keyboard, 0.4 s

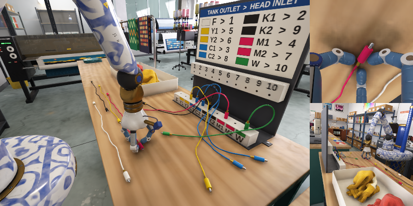R -72 371 422, 1 100 0, -89 1 -45, 23, tips 0 -20 132, 17 10 132, -17 10 132. Base. Camera 1190, -1 44 90, 100 3 0

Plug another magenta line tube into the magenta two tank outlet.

> x10 thumb 0 6 -1 index -5 -2 0 middle 5 -2 1
